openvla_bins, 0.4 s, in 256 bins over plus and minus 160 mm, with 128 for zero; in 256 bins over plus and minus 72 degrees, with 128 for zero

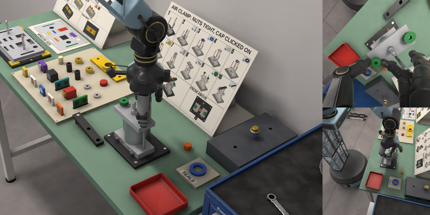R -46 22 1356, -3 80 59, 9 -59 80, 21, tips 0 -24 175, 30 96 176, 0 20 177, -30 96 176. Base. Camera 981, 4 -80 -60

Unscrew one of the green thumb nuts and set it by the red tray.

129 107 112 128 123 125 11 128 128 128 128 128 128 128 128 128 128 128 128 128 128 128
